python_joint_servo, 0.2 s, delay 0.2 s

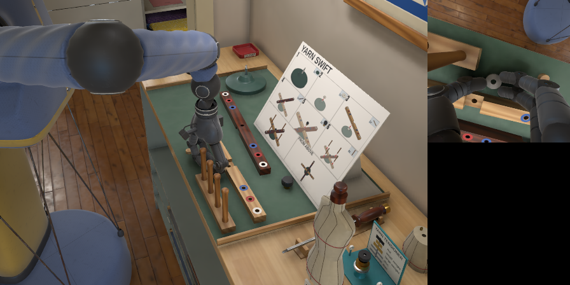R joints 110 35 -120 121 -67 5 44, 642 -162 11, -1 0 -100, -61 79 0, 21, tips 0 -34 158, 15 10 159, -15 9 159. Torso joints 585. Camera 760 -1192 862, -8 80 -60, 100 8 -2
arm.servo_j([1.927, 0.619, -2.100, 2.105, -1.163, 0.095, 0.773])
arm.gripper.move(0.021)
arm.move_thumb(0.000, -0.034, 0.158)
arm.move_index(0.015, 0.010, 0.159)
arm.move_middle(-0.015, 0.009, 0.159)
torso.move(0.585)

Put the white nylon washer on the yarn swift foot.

arm.servo_j([1.937, 0.622, -2.092, 2.110, -1.170, 0.108, 0.775])
arm.gripper.move(0.020)
arm.move_thumb(0.000, -0.033, 0.159)
arm.move_index(0.015, 0.009, 0.159)
arm.move_middle(-0.015, 0.008, 0.159)
